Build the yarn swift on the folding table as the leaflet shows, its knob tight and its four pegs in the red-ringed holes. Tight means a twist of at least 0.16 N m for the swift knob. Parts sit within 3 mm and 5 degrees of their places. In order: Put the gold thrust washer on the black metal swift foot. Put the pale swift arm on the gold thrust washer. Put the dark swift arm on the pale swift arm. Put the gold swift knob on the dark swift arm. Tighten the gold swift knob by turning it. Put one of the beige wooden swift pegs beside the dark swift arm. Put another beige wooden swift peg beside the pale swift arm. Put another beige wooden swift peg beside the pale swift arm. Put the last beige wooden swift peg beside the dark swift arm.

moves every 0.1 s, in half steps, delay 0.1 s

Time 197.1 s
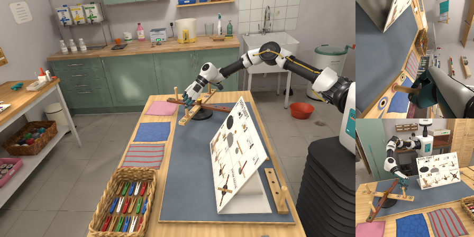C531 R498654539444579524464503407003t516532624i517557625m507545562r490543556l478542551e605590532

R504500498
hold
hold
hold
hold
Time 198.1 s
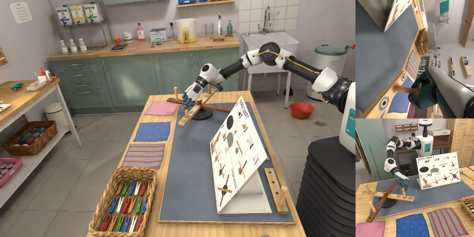C531 R498655539444579524464503407006t515531624i516559626m507545562r490543556l478542551e605590532

Rt500491500i499512500m500497504r500496504l501498505
Rt500495500i499508500m500500505r500499505l500499503
Rt499500500m500500506r500499503l501499505
Rm500500506r500500502l501499504
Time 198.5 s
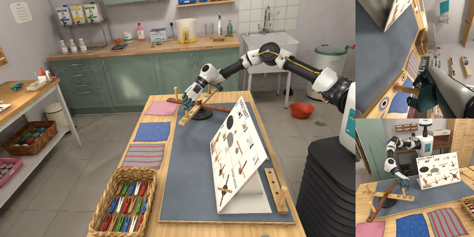C531 R498655539444579524464503407020t515522624i515570626m507544567r490541560l478540555e605590532

Rm500500502r500500502
Rm500500502r500500502l500500502
Rm500500502r500500502
Rm500499503r500500502l500500501
Rm500500502r500500502
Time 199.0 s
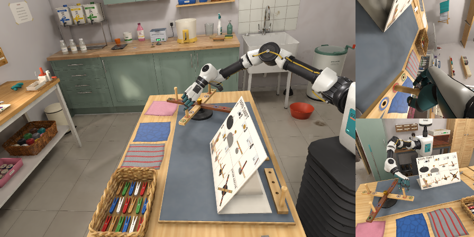C531 R498655539444579524464503407019t515523624i515570626m507544572r490541563l478539559e605590532

R509488496r500500502
R520474491
R535454485
R547436477500498500500
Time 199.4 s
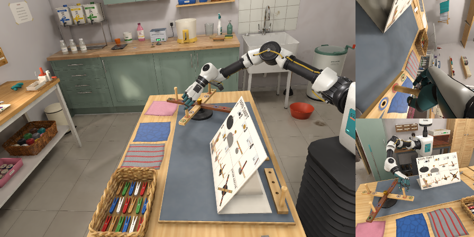C531 R499652538444579524464503407019t515523624i515570626m507543574r490541566l478539559e609588535

R555424471499492498500
R561416460498482496500
R563416450502474495500
R563416444504470494500
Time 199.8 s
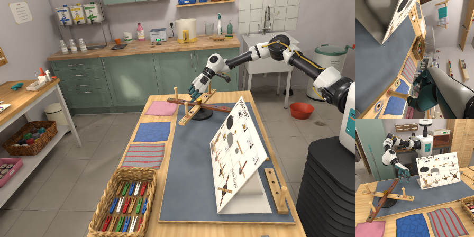C531 R508640533443579521469503405019t515523624i515570626m507543574r490541566l478539559e618585539

R562416438506470493500
R560416437508472492500
R558416433510472493500
R556418429510474493500
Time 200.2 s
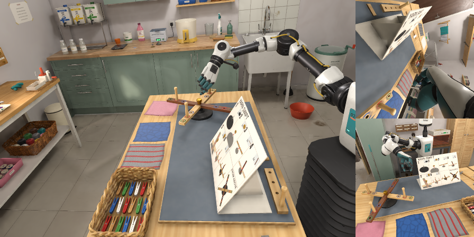C531 R520624522442580513488507401019t515523624i515570626m507543574r490541566l478539559e626580540

R555426426508474494500
R553438426507476495500
R549452433503478497500
R540470443502482499500
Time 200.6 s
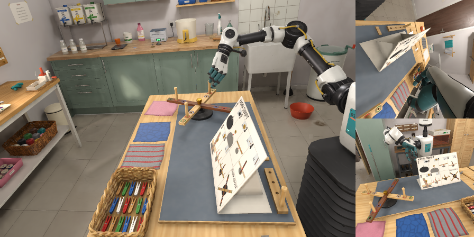C531 R531610508443582508506514401019t515523624i515570626m507543574r490541566l478539559e631570536

R528484459502488499500
R516492478
hold
hold
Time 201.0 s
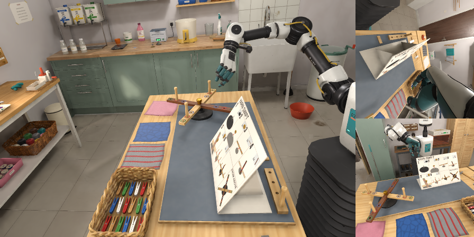C531 R537606500443582505514516402019t515523624i515570626m507543574r490541566l478539559e634567535

hold
hold
hold
B499505499
B498514496
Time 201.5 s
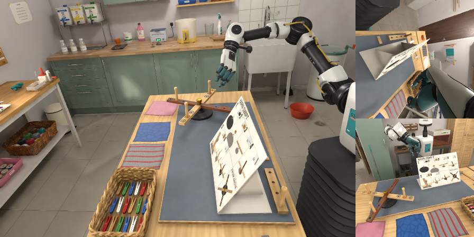C531 R537606500443582504514515402019t515523624i515570626m507543574r490541566l478539559e634567534

B497525493
B497534490
B496544488
B495551486
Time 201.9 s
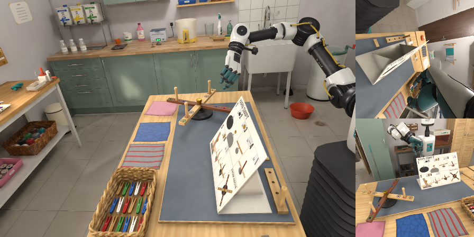C531 R542606491443582506512515402019t515523624i515570626m507543574r490541566l478539559e639567526

B494557484
B493561483
B493563483
B493565482
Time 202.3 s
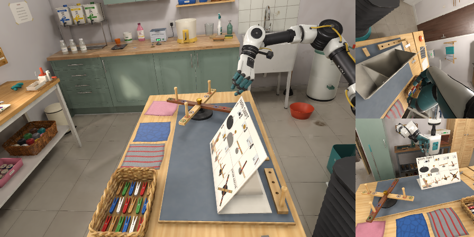C531 R551606472443582508507515401019t515523624i515570626m507543574r490541566l478539559e649567504

B494564482
B494563482
B494559483
B494554485
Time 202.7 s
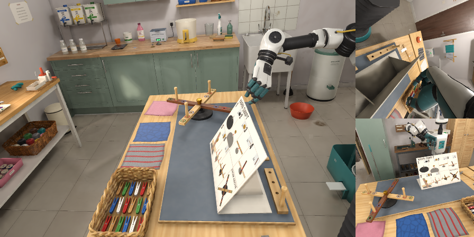C531 R559606452444582512502515401019t515523624i515570626m507543574r490541566l478539559e659567477

B495546487
B496538489
B497530492
B498520495
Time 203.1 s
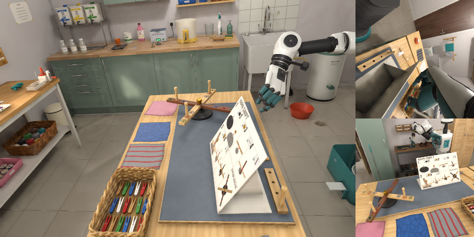C531 R565606437444582514498515401019t515523624i515570626m507543574r490541566l478539559e666568458

B499510497
hold
hold
hold
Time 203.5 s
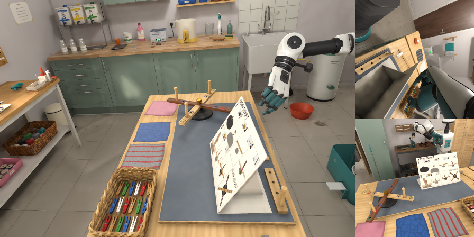C531 R566606434445582514497515401019t515523624i515570626m507543574r490541566l478539559e667568452

hold
hold
hold
hold
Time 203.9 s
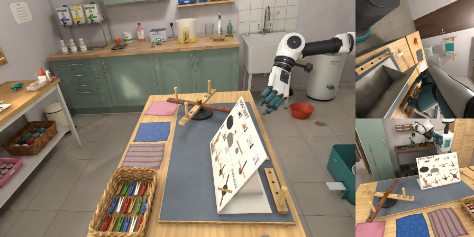C531 R566606434445582514498515401019t515523624i515570626m507543574r490541566l478539559e667567452

hold
R513520484498492501500
R526544466496482501500
R534566451493476500500
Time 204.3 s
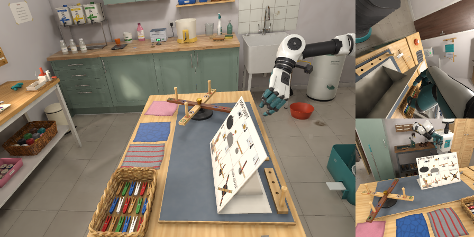C531 R567609432444582512501515401019t515523624i515570626m507543574r490541566l478539559e668568453

R536576445493472500500
R535584441493472500500
R529584440493472500500
R526586437492472498500
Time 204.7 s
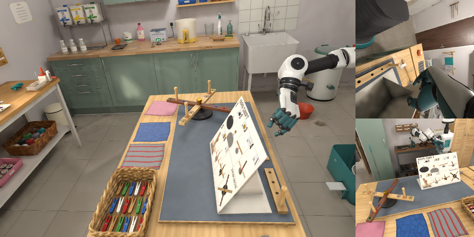C531 R574627420443582495521509403019t515523624i515570626m507543574r490541566l478539559e669581461

R523584437492474498500
R521584433492474498500
R521584433492476498500
R518578437494478499500
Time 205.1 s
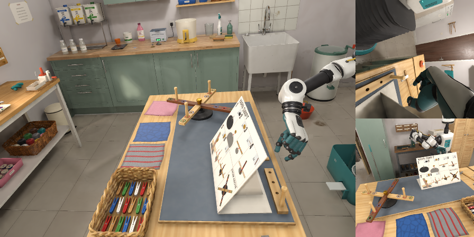C531 R578642409446582482536504407019t515523624i515570626m507543574r490541566l478539559e666585462

R519570442494480499500
R516556451496484501500
R515544461497488499500
R509524477
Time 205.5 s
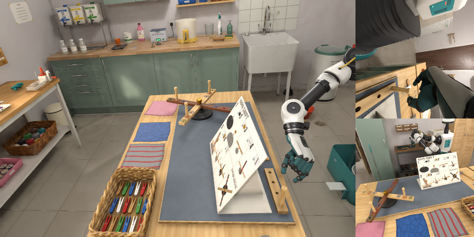C531 R581656398449582473548501412019t515523624i515570626m507543574r490541566l478539559e658584460

hold
hold
R503496498500498500500
hold
hold
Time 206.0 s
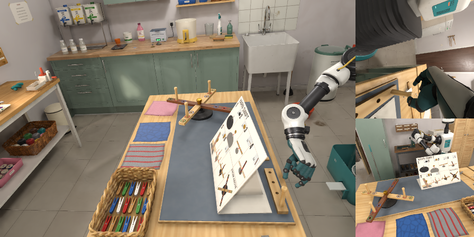C531 R582658396450582472549500413019t515523624i515570626m507543574r490541566l478539559e656584459

hold
hold
hold
R499498498
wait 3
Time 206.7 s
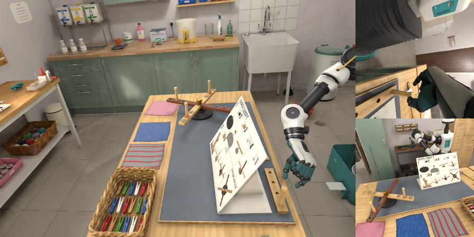C531 R582658396450582472550500413019t515523624i515570626m507543574r490541566l478539559e655583459

R491516489
R477532484498502501500
R472542480
R474536483t500505500i500494500
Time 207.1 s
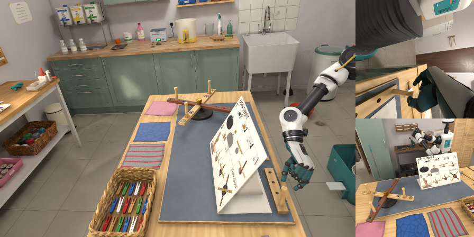C531 R580661395450582471550500413019t515523624i515570626m507543574r490541566l478539559e651582456

R484526487
R489518491t500505500i500494500
Rt500504500i500494500
Rt500504500i500494500
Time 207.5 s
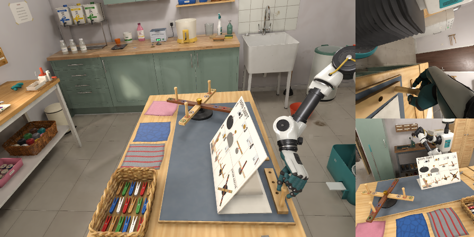C531 R576668392450582471549499413011t515528624i515565626m507543574r490541566l478539559e643580452

Rt500504500i501494500
Rt500504500i501494500
Rt500505500
Rt500504499i500495498
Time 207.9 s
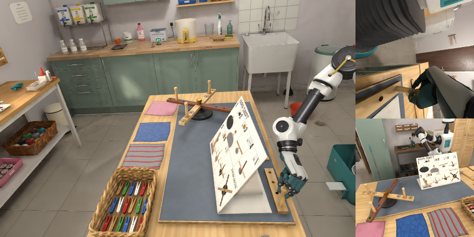C531 R576668392450582471549500413004t515532625i516559626m507543574r490541566l478539559e642580452

Rt501508497i501491496m500500498r500500498l501500498
Rt501511496i502488495m500500497r500500497
Rm500500497l501500497
Rt502512496m500500497r500500497
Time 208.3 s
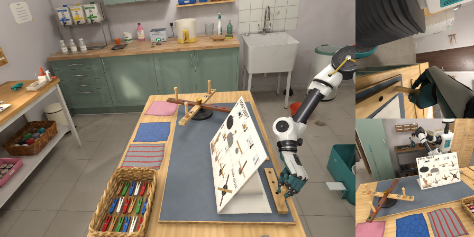C531 R576668392450582471549500413003t515532624i516557625m507544572r490541563l479539558e642580452

Rm500500497r500500497l500500498
R501492497m500500497l500500498
R501482497t501512497m500500497r500500497l500500498
R502474499
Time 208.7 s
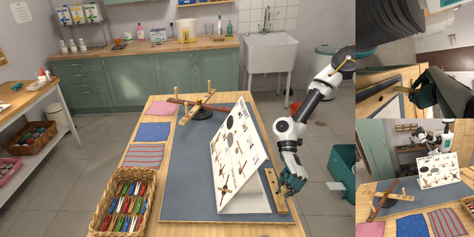C531 R576668392450582471549500413003t515533624i516557625m507544568r490540561l479539555e643579452

R502472499m500500497r500501497l500501498
R503468498
R504460499m500500497l500501498
R511450505500502500500m500501498r499501499
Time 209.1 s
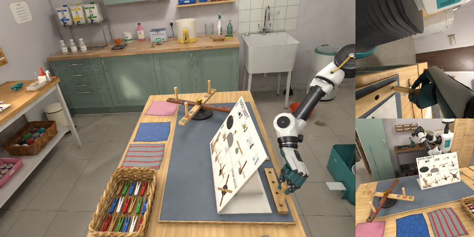C531 R576662392450582471549500413003t515533624i516557625m507544565r490541557l479540553e646577452

R519444514500504500500
R523446523498504501500r500501499l500501499
R519454528498504501500
R513470523500504500500
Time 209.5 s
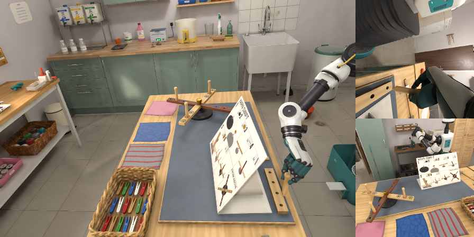C531 R578653395449581472547500412003t515533624i516557625m507545563r490542557l478541552e654579456

R507484510
hold
hold
hold
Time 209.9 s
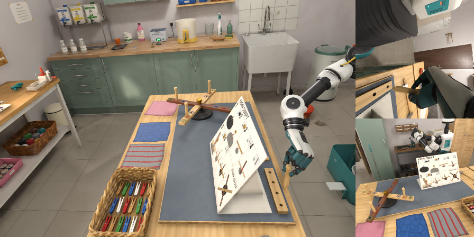C531 R580650399448581473546499411003t515533624i516557625m507545563r490542556l478542551e659582459

B503495497
B507485491
B512474484
B517465478
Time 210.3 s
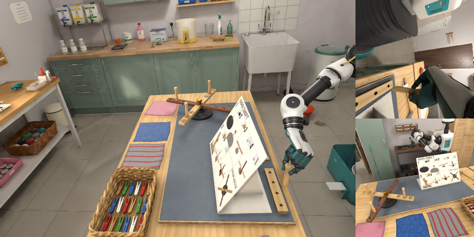C531 R580649401448581474545500411003t515533624i516557625m507545563r490542556l478542551e659582462

B521457473
B524450469
B526444465
B527441463
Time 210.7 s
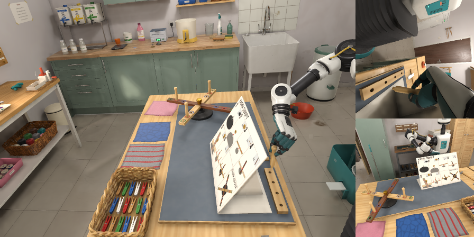C531 R577650429446581478538500407003t515533624i516557625m507545563r490542556l478542551e661583483

B528441463
B527442464
R502496493501500501500 B525445466
B523451469
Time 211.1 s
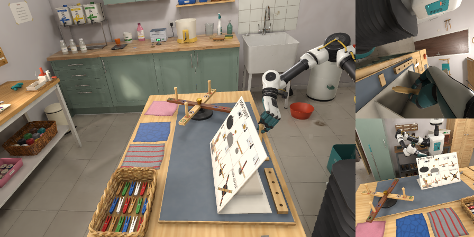C531 R577650468444581484527499404003t515533624i516557625m507545563r490542556l478542551e667582511

R503494494 B520458474
B517466479
B512476485
B507486491
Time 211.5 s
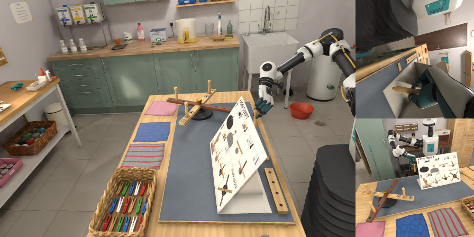C531 R580650496442581489519500402003t515533624i516557625m507545563r490542556l478542551e673582531

hold
hold
hold
Rt503512496i502490497r499501499
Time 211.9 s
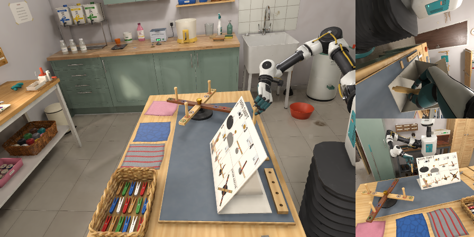C531 R581650500442581490517500402003t515533624i516557625m507545563r490542556l478542551e674582535

hold
hold
hold
Rt500510497i501488496
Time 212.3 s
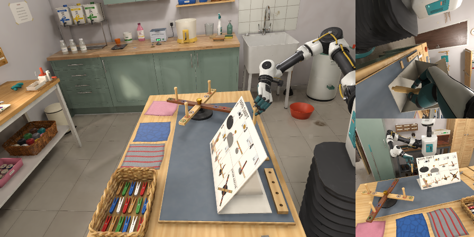C531 R581650500442581490518500402003t516534624i516558626m507545563r490543556l478542551e674582535

hold
hold
hold
R488492524500508503500
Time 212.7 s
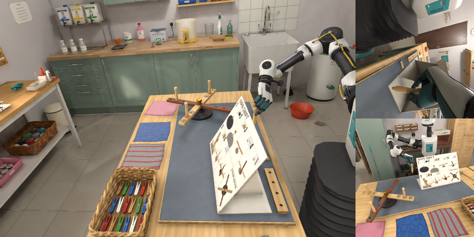C531 R581650500442581490517500402003t516534624i516558626m507545563r489543556l478542551e674582535

R474488554499516507500
R461486579500524510500
R456484588498528512500
R454482594500530513500
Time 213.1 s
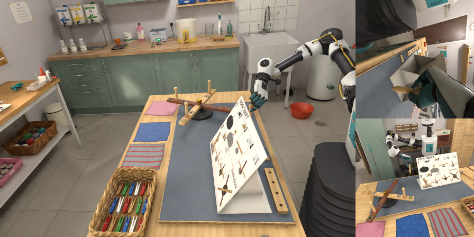C531 R575648512438578496506500400003t516534624i516558626m507545563r489543556l478542551e674584536

R453482596501530514500
R455486597503530513500
R456488598503532513500
R460492597504530514500
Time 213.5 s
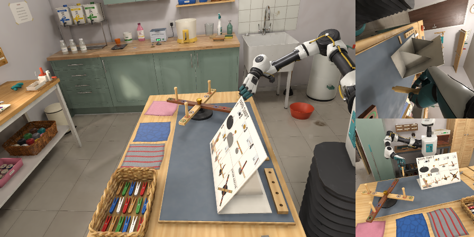C531 R566646529432573507488499401003t516534624i516558626m507545563r489543556l478542551e672585536

R466496589504528514500
R475500572504524511500
R483500553504520508500
R492500529
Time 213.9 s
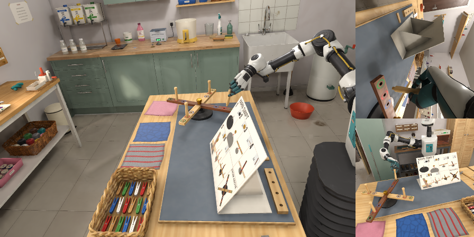C531 R558645548429567522470499405003t516534624i516558626m507545563r489543556l478542551e668585536

hold
hold
hold
hold
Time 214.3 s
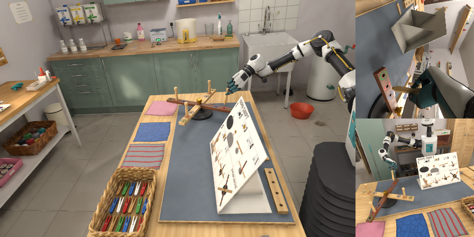C531 R557646552429566526465499406003t516534624i516558626m507545563r489543556l478542551e667585536

R498506496
R495516496
R498522496
R500522497
R503516497
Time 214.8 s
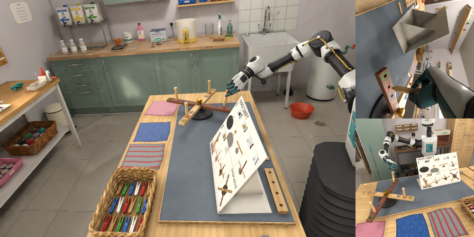C531 R556649552429566526465499406003t516534624i516558626m507545563r489543556l478542551e665586536

R503510497t500510497i502487495
R507504495
R508502494498502499500
R498498499496502489500
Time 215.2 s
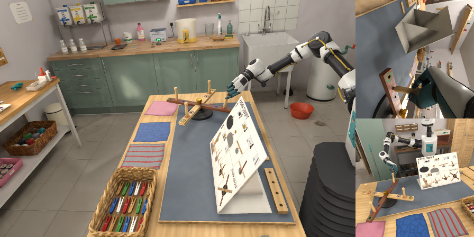C531 R557652552429566526465499406003t515533624i516557625m507545563r489543556l478542551e666587537

R486496504491500480500
R475494508489500473500
R474496507489500473500
R483496502494500482500
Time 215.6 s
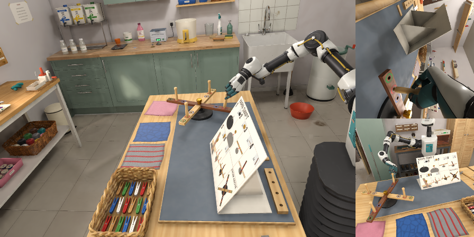C531 R555652553437575522465498407003t515533624i516557625m507545563r489543556l478542551e657584534

R496496499
hold
hold
R501496496500500500500
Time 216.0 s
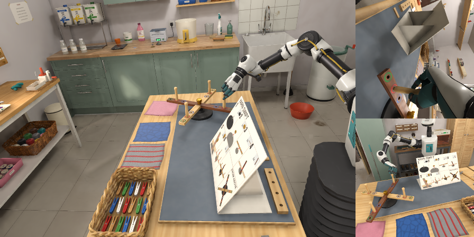C531 R553653554444580520464499407003t515533624i516557625m507545563r489543556l478542551e651583532

R500496497
R500500497
R501504498
R503508497
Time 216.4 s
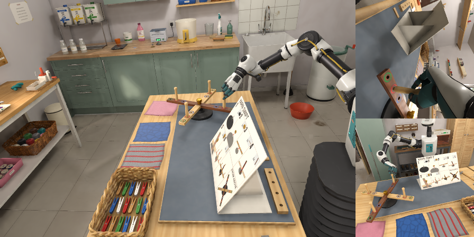C531 R553653554444580520464499407003t515533624i516557625m507545563r489543556l478542551e650583532

R503508497
hold
hold
hold
